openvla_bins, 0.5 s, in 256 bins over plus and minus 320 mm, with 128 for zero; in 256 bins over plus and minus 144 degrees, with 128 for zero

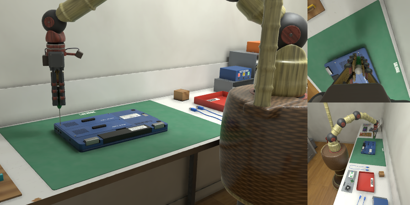R -349 -11 1182, -2 96 27, -27 -27 92, 13. Base. Camera 448, 2 -96 -27

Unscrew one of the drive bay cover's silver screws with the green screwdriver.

127 126 127 129 76 114 0 128 128 128
